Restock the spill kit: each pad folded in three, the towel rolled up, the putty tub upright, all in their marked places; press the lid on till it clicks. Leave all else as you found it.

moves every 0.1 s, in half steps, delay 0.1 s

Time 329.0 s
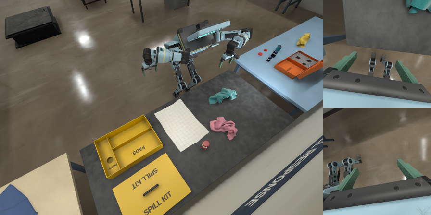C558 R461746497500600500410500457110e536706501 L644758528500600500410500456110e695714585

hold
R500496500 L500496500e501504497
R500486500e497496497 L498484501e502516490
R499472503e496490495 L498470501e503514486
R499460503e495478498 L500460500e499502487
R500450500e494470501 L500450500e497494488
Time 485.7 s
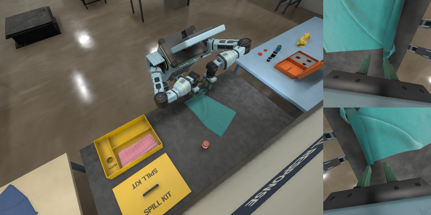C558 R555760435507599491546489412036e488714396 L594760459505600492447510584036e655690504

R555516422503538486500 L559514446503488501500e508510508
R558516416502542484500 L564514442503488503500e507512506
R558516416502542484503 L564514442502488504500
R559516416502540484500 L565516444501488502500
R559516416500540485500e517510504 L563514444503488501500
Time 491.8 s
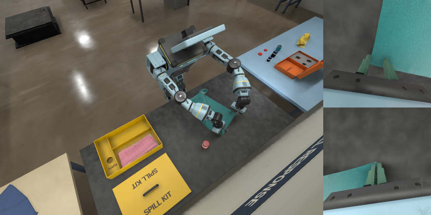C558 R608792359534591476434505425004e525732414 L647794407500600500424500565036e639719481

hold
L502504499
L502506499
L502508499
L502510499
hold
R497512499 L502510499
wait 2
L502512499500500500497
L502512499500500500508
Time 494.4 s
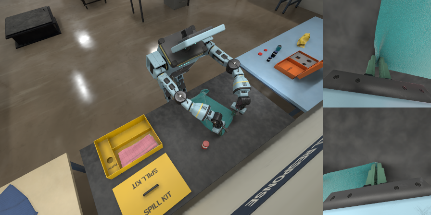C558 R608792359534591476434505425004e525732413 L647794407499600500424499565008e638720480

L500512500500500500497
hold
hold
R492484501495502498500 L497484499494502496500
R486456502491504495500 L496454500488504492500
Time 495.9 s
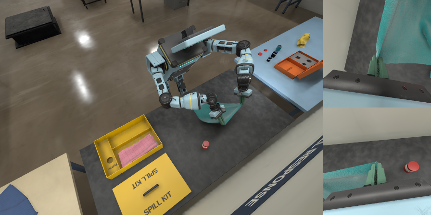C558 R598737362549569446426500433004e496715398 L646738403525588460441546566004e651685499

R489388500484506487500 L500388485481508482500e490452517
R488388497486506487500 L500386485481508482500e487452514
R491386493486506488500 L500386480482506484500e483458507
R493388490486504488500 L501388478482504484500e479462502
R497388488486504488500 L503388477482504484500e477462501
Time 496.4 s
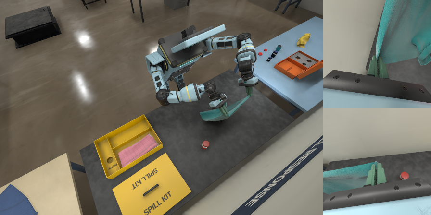C558 R595706362553554435422500437004e494702397 L645707398534575444454566560004e646673502

R496388486487504490500 L503390477483504486500e475464498
R496386486485504491500 L503386477483504486500e472464495
R496388486484504489500 L503388477482504484500e471468493
R496388486486504488500 L501386478482504484500e468468492
R494388487487504490500 L501388478485504485500
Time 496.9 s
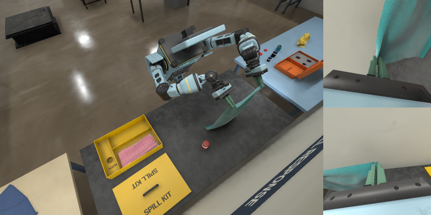C558 R594675358555540427420500440004e497689401 L646676392542560432467580550004e639664501

R496410491490504491500 L501410482486502488500
R498444494493502494500 L502444488490502491500
R500474496 L501472493
R501490497497500499500
L500500500499500498500
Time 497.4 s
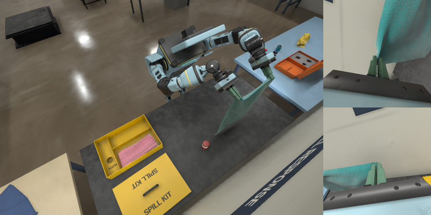C558 R594658356556532424419500441004e499683403 L647658389544551426474586543004e634661499

hold
hold
hold
hold
hold
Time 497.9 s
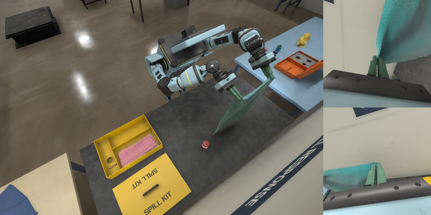C558 R594658356556532423419500441004e499684403 L647658389545550426475587543004e634661499

hold
hold
R514508477 L515508474495500498500
R531518450499500498500 L532516447491500495500
R546528426497502497500 L545528424488500492500
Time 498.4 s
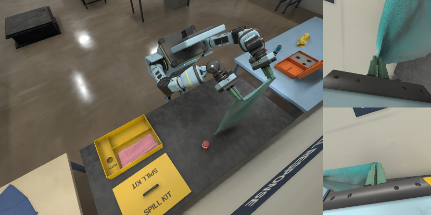C558 R596659353556532423419500441004e502685404 L649660385545548425475588541004e633664495

R549534418 L551532417485500491500e474538446
R538554438500500500500 L538552436489500494500
R518570471503500503500e509526496 L517568469
R491576515508500508500 L491576515503500503500
R468572551510500509500 L471574554512500508500
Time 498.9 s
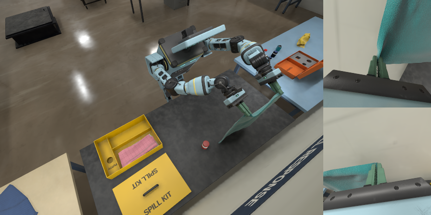C558 R605673338555533423419500441004e508691404 L657674370547541422479591535004e634672489

R455572572516500511500 L458570575517500510500
R451572578519500514500 L453572579521500513500e539490551
R451570578520500515500e452516484 L452572580523500512500e531490547
R452570580522500516500 L452570582523500512500e529496542
R452570580522502516500 L452570582523500512500e527502538
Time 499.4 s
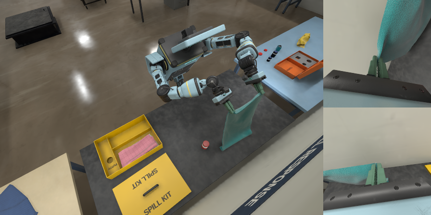C558 R593692358551549430419500441004e493698398 L646693390543557429471582549004e645671503

R452572580522502516500 L454572581521498513500e523502534
R452576575522500516500 L455576576522498515500e521506528
R454578574522500516500 L456580574523500514500e518510523
R455584572523500518500 L457586573523500514500e516514517
R458584568523500518500 L458586570523500514500e516518513
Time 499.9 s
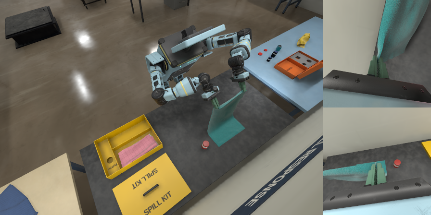C558 R580713379543569442419500441004e486705396 L633714411535573442462568563004e651673510

R458584568523500518500 L460584569523500514500e515518509
R458586568522502516500 L460584569523500512500e514518507
R458586568522502516500 L460586569523500512500e512522503
R458584568523500518500 L458586568523500514500e512524502
R458582568521500519500 L460584568522500515500e511526500
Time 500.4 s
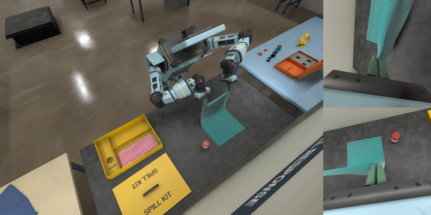C558 R569736397531585458419500441004e482714396 L622737430525587458456549575004e655679512

R458582568521500517500 L460582568521500513500
R458584570522500516500 L458584570523500512500
R458584568522500516500 L458584570523500512500
R456582569522500516500 L460582568521500513500
R456582569522500516500 L460582568521500513500e506534489
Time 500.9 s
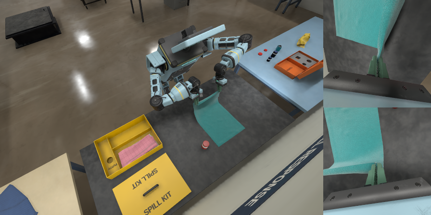C558 R558759416517595476419500441004e480726397 L610760448515596476451528582004e658688510

R458582570520500515500 L460582569521500513500e503536486
R458580568519500514500 L458582570520500511500e504542483
R458578568519500514500 L458580568517500510500e501548482
R459576566517500514500 L460576568518500512500e503548486
R472552545517500514500 L474552546521500513500
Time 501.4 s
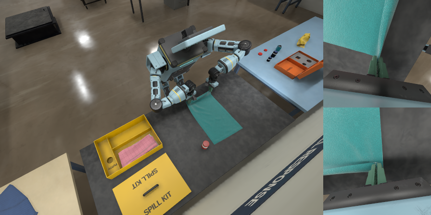C558 R546781435504600494419500441004e477740400 L599782467504600494449508586004e658700506

R487524521520500515500 L489524520525500513500
R504502494522500515500 L504502494529500516500
R515488474520500515500e513484494 L515490474530500520500
R520488465520500515500e519482494 L520490465531500521500
R522496464522500515500 L522496464532500519500
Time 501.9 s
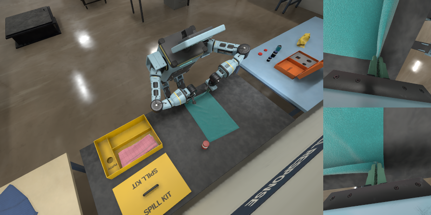C558 R546785436490599512419500441004e480739401 L599786468489598519450478584004e658704504

R521506467522500515500 L521506467532500519500
R519512468519500514500e528492499 L518512466532500519500
R519520468516500513500e529484496 L517518469532500519500
R519520468516500513500e533490501 L517518469532500519500
R516516476513500510500e528500503 L516516476524500516500
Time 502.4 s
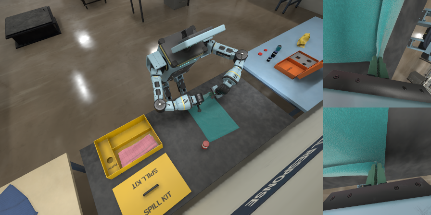C558 R551788427477592531419500441004e488738400 L604789459472584547457445572004e652714494

R511510484507500506500 L511512484515500509500
R503506492503500503500 L504506494
L501500497502500499500
hold
R500500500
